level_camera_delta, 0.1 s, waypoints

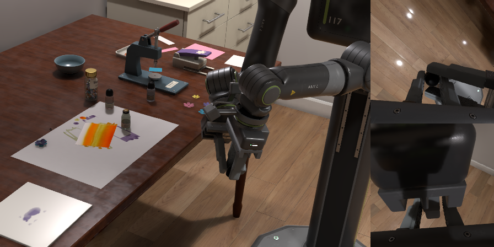R 141 685 1080, 10 55 -83, -97 -13 -20, 32. L 142 687 1076, -15 98 9, -19 -11 98, 23. Camera 912, 3 48 88, 100 -6 0

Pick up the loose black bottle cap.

R501500500499500501529 L499501500500500501477
